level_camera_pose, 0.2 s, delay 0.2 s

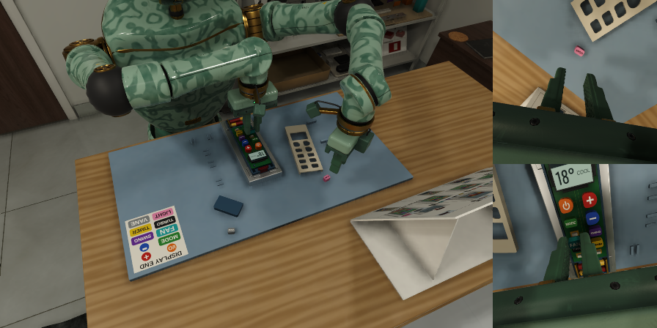R 17 590 597, 0 100 -1, -93 0 -37, 15. L 216 573 466, 0 100 0, 61 0 79, 25. Base. Camera 1468, 0 78 63, 100 0 0
R504647399500600499407500463015 L554643367500600500561500579025 B500500500

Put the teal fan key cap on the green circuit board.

R504649399500600500407500463009
